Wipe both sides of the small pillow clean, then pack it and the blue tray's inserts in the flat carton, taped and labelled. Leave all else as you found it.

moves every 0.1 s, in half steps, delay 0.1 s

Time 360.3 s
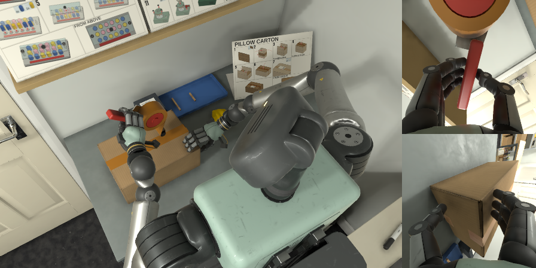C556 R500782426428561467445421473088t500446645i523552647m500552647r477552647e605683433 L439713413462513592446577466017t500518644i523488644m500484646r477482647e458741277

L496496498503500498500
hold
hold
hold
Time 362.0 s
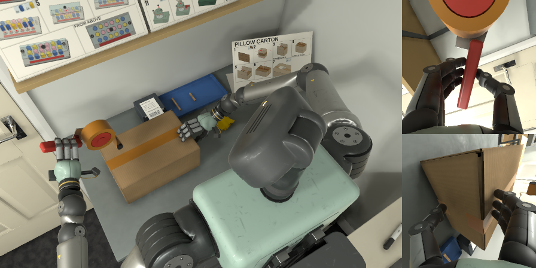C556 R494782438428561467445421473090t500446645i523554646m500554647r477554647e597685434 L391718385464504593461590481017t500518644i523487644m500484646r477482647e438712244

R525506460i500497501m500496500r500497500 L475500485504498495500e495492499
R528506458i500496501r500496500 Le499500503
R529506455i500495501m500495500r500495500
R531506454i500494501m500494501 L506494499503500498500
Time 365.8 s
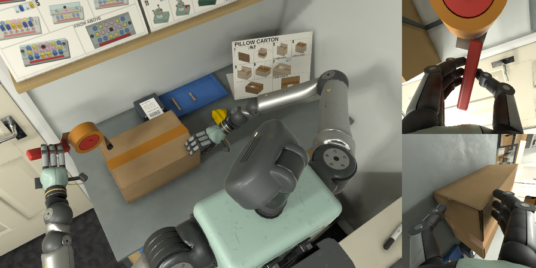C556 R502782422428561467445421473088t500446645i523552647m500552647r477552647e617694433 L384719381464503593464592483017t500518644i523487645m500484646r477482646e431726241

Re508520498 Le487526505
Re508520498 Le487526505
Rm500489501e506520499 L504496500e487526505
Re506518499 Le490524506
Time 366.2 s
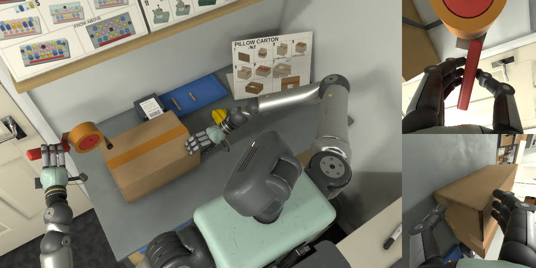C556 R502782422428561467445421473089t500446645i523552647m500553646r477552647e619697433 L384719381464503593464592483017t500518644i523487646m500484646r477482646e429730241

R509508495e503516498 Le491518505
R509510495e500512500 Le491512505
Re500510500 Le493510504
hold
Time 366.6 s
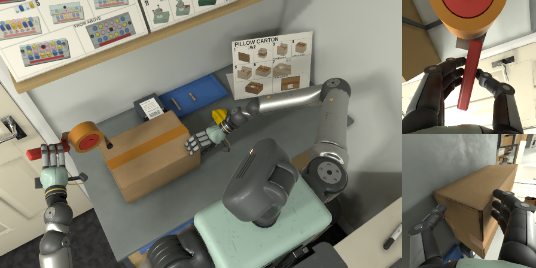C556 R502782422428561467445421473089t500446645i523552647m500553647r477552646e621700432 L384719381464503593464592483017t500518644i523487646m500484646r477482646e427734242

Rm500488501e498504501 L503496498e497506502
Le498506501
hold
Rm500488500 Lr500523488
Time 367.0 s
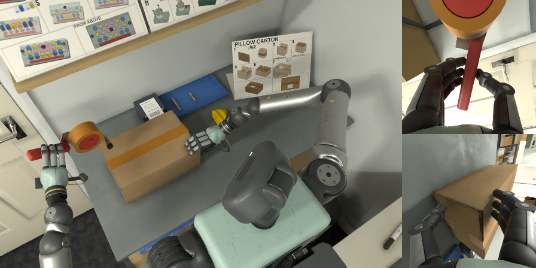C556 R502782422428561467445421473089t500446645i523552647m500553647r477552646e622701432 L384719381464503593464592483017t500519644i523487646m500484646r477482646e427736242

Rm500488500r500491501
hold
R511506496 L503498501
R512492497 L503506505508492502500
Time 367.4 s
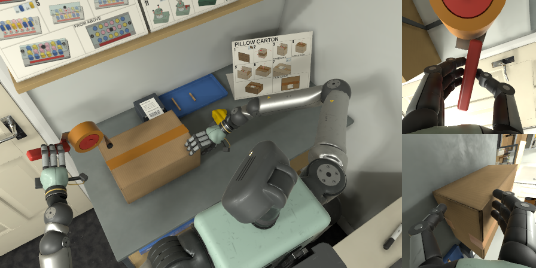C556 R502782422428561467445421473088t500446645i523552647m500552647r477552647e621701432 L384719381464503593464592483017t500519644i523487646m500484646r477483646e427736242

R511476503 L503514512513482506500
R502468522501500497500r500494500 L500524516517472509500e508554533
R487466540501498497500m500499500r500502500 L498534520522466510500e530610561
R470472560m500508500r500507499 L497540530519464505500e543634591
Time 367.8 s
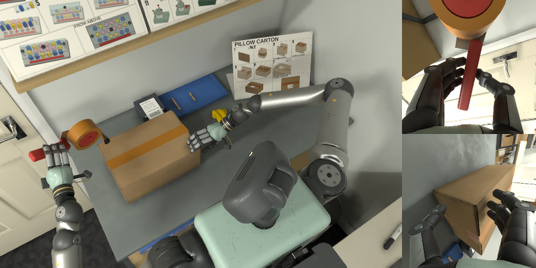C556 R503778424429562467444422473078t500446645i523552647m500542647r477544647e622699432 L383722384453494588461591485017t500519644i523487646m500484646r477483645e428742245

R451484590501496497500m500510500 L494544545509462495500e544628621
R436492611501496497500 L494542560494466482500i500505499
R431494615501496497500r500503500 L492538572478476464500
R434494612501498497500m500502500 L491530575471484452500
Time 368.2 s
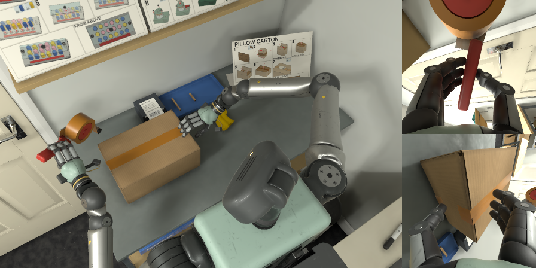C556 R493774442431563465443423471086t500446645i523552647m500550647r477550647e608697436 L381732393431493572468592478017t500519644i523487646m500484646r477483645e435767269

R437494605502498496500 L489524567469486448500e500514652
R440496591 L486524559471490452500e525518660
R440494575502500499500 L483532554482498457500e558524652
R438496556 L479546550493506460500e581524640
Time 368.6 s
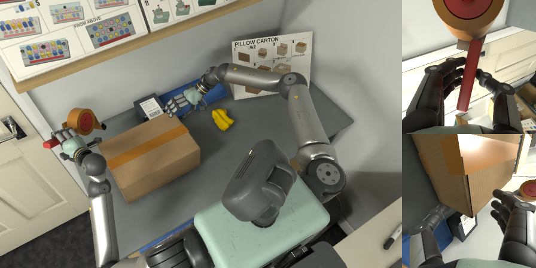C556 R478774466434565463442424470087t500446645i523552647m500551647r477552647e582699436 L377741409429535561505589454017t500519644i523486646m500484646r477483645e435770300

R434496518 L474564539508516467500
R435498481 L469580526524526474500e589520579
R446498460 L464596517537532480500i500507497r500521490e563508555
R461498454 L459606513545536482500e519494533
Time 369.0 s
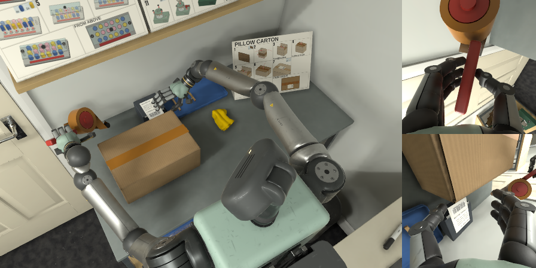C556 R463774471434565463442424470087t500446645i523552647m500551647r477552647e560705431 L371755419447549569521587455017t500519644i523486647m500484646r477484644e454775325

R486498453 L466604513541534483500e476484510
R510500454 L471596510531528482500e446474495
R527498456e551480516 L484582508514520480500
R532496453 L496570505497510479500
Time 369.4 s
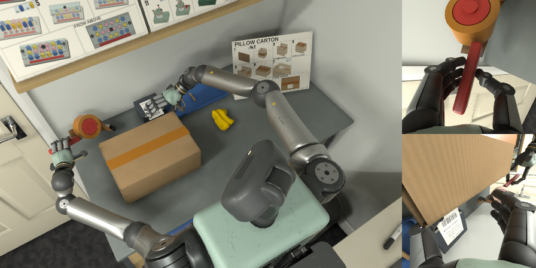C556 R458774462434566464442425469087t500446645i523552647m500551647r477552647e564702432 L364779424473534590525593473018t500519644i523485647m500484646r477484644e452773329

R532496453 L504558502482504481500
R531498454 L508548502472500480500i500509496r500519491
R528498458 L507536503464500479500
R524498462 L505524504461500477500
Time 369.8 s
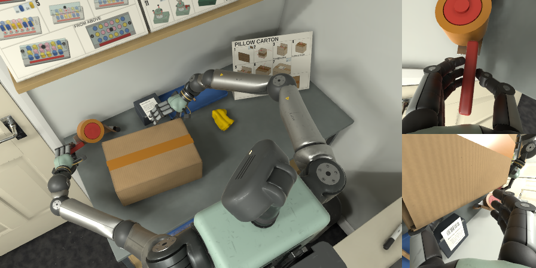C556 R465773452433566464442425469088t500446645i523552647m500551647r477552647e577698435 L364793426483547587537584461017t500520645i523484647m500485645r477487643e445768329

R514488485t500501500 L500514500459500478500t500476489i500511496m500507498r500514493
R503472510 L501510502458502476500
R495448524 L501508502458502476500r500511495
R491426524t500501500 L501508502457502479500i500514495
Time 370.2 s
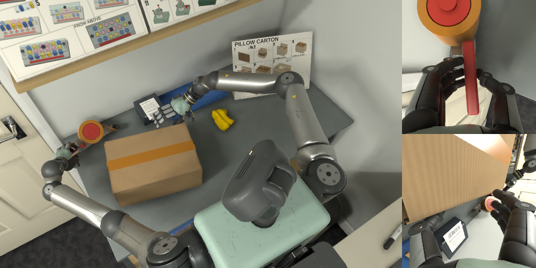C556 R467771449433565464442424470087t500446645i523552647m500551647r477552647e581696436 L365798426495572569551561439017t500520645i523482646m500486645r477490642e435756334

R493430523500516500500t500504500i500497500m500497500r500496500 L507506503461502481500
R492454521500536500500t500508500i500493500m500493500r500493500e521480499 L515504505467502484500e472390542
R495482524499554498500t500511500i500490500m500490500r500490500 L528502509475502489500e497426541
R495500526501566497500t500510500i500489500m500489500r500489500 L544500518483502494500
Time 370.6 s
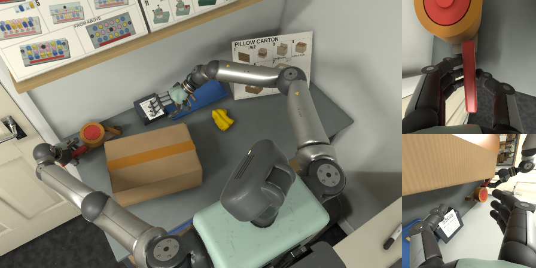C556 R465758455430566473438425477082t500449645i523550647m500549647r477549647e583690436 L365801427509588547558533426017t500520645i523481646m500485645r477489643e425733342

R495512526502572499500i500489500m500489500r500488500 L545500520488500500500e527508530
R490512527500574500500t500505500i500488500m500488500r500488500 L539498519
R489512525500576500500t500505500i500488500m500488500r500488500 L530500512497502502500
R487510524502574499500t500507500i500488500m500489500r500489500e448500494 L520496507
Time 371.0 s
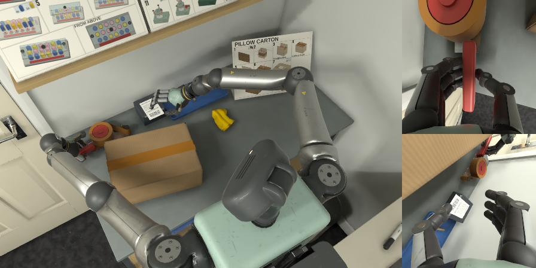C556 R463760462427567511434426512061t500458645i523537647m500536647r477536647e587692436 L373802432513591539559524423017t500519644i523481646m500484646r477487644e429732347

R490510522501566497500t500510500i500495500m500495500r500495500e429498491 L513494502499500505500
R489510521501560497500t500511500i500495500m500496500r500496500e422502486
R493508516502548499500t500504499i500497499m500497499r500497499e426504486
R496504509502530499500t500501500i500499500m500499500r500499500
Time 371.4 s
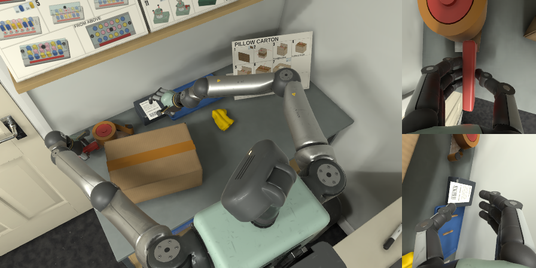C556 R460762468442568545447427543043t500466645i523528647m500527647r477527647e575692434 L375802433512592537559524423017t500519644i523481646m500484646r477487644e431734348

R500502504502516499500t500502500i500499500m500499500r500499500
Rt500503500i500499500m500499500r500499500
Rt500511498i500494499m500494499r500495499 Lt500478491i500516495m500510496r500514494
Rt500502500i500500499m500500499r500500501
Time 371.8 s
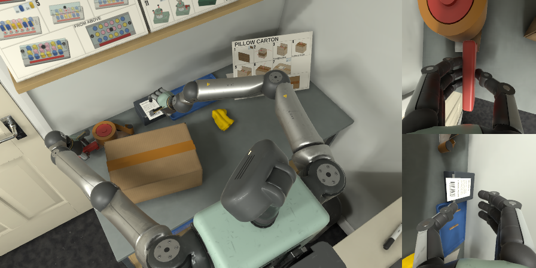C556 R459763470450568554454427550038t500469645i523526647m500526647r477525647e568692433 L375802433512592537559524423017t500519644i523481646m500484646r477487644e431734348

Rt500501500i500501500m500501500r500501500
Rt500499501
L507496496
L508494493
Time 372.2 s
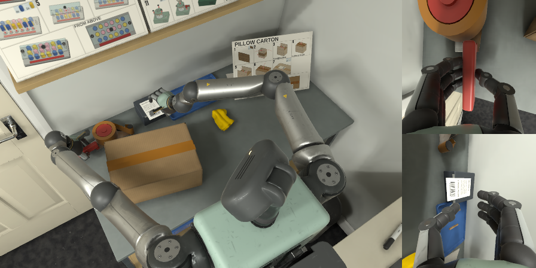C556 R459763470450568554454427550034t500473645i523525646m500525646r477525647e568692433 L375802433512592537559524423017t500519644i523482646m500484646r477487644e431735348

hold
hold
hold
R503504498 L505496497t500485495i500511497m500506498r500508497
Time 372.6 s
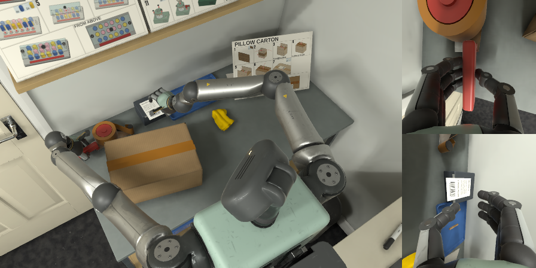C556 R459763470450568554454427550034t500473645i523525646m500525646r477525646e568692433 L375802433512592537559524423017t500519644i523481647m500484646r477487644e432736348

R503514498499500498500 Lt500496499i500503499m500502499r500502499
R503532498 Lt500501500i500499500m500499500r500499500
R502544499497500499500
R503554501497498499500 Li500499500m500499500r500499500
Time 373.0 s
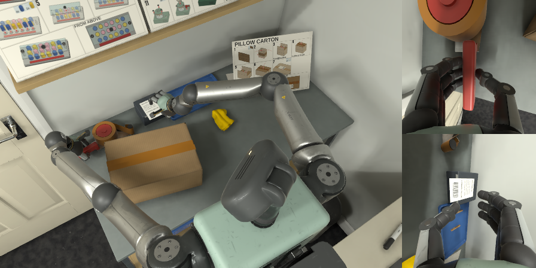C556 R459768469450569553453427550034t500473645i523525646m500525646r477525646e568694433 L375802433511592537559524423020t500521645i523480647m500483646r477486645e432736348

R503556501498498497500e488530496 L505496497500500500500t500500499m500499500
R502550499e484526496 Lt500503500i500496500m500496500r500497500
R502538499e489522497 Lt500508500i500493500m500492500r500491501
R503528498497500499500 Lt500513500i500490500m500489500r500486501
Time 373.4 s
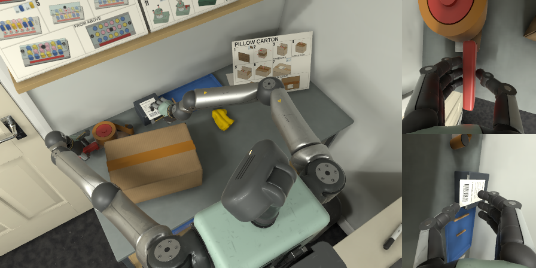C556 R459781470451571552451429551034t500473645i523525646m500525646r477525646e565702433 L375802433512592537559524423027t500524645i523477647m500479646r477483645e432735348

R503514498 Lt500513500i500489499m500487500r500484501
Lt500513500i500489499m500487500r500485501
R502500499 Li500492500m500490500r500489501
Lt500505500
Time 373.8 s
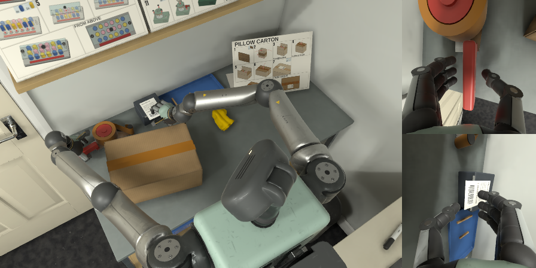C556 R459783470452571551451430552034t500473645i523525646m500525646r477525646e565703432 L375802433511592537559524423052t500536645i523466646m500466646r477467646e432735348

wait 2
Li500499500r500499500
L507494496
R503502501 L506488494
R499506503 L504478488
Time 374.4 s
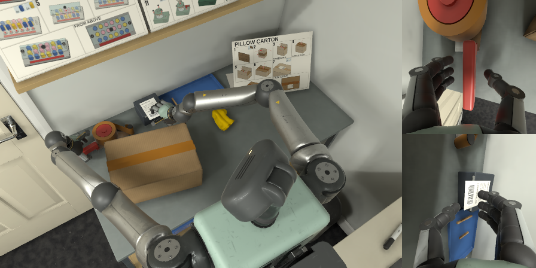C556 R459783470452571551451430552034t500473645i523525646m500525646r477525646e565703432 L375802433511592537559524423059t500539645i523462647m500462646r477463647e432735348

R493512509 L501462483
R491514512 L501450478501502502500
R489518513503500501500 L501442483504504507500
R488520514 L500438488508504516500t500498500i500502500m500501500r500502500
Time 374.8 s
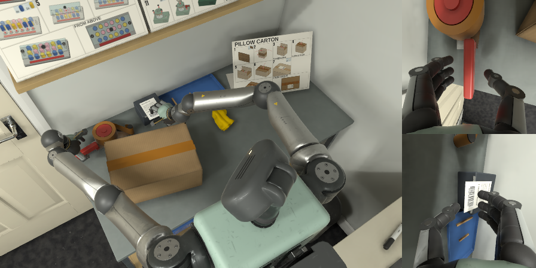C556 R457786472452571551451430552034t500473645i523525646m500525646r477525646e563705432 L374795430511592538558525423059t500539645i523462647m500462646r477462647e434740348

R489518513 L502438499513508530500t500495500i500505500m500505500r500505500
R492514510 L505440509519512540500t500491500i500509500m500508500r500509500
R497510507 L506446515521514543500t500489500i500511500m500511500r500511500
R499504503 L506456515519512540500t500488500i500512500m500512500r500512500
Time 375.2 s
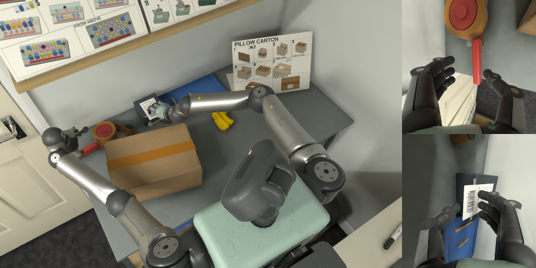C556 R454791475452571552451429551034t500473645i523525646m500525646r477525646e559708430 L374782430494588546547544423052t500536645i523466647m500466646r477466647e442750348

R500500500 L504468511516508530500t500488500i500512500m500511500r500512500
L504480507510506517500t500488500i500512500m500511500r500512500
L504490502505504509500t500489500i500507500m500511500r500507500
Lt500494499i500504499m500503500r500504499
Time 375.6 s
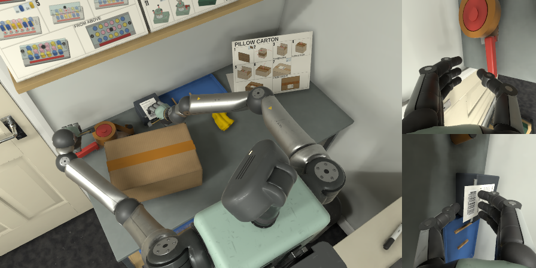C556 R454791475452571552451429551034t500473645i523525646m500525646r477525646e558709430 L374775433478579557529561426027t500523645i523480647m500479646r477480647e446758344

Lt500499500i500502500r500502500
L502496499t500498500i500504500m500501500r500504500
Lt500496499i500502500r500502500
R502498499 Lt500487495i500506497m500507498r500506497
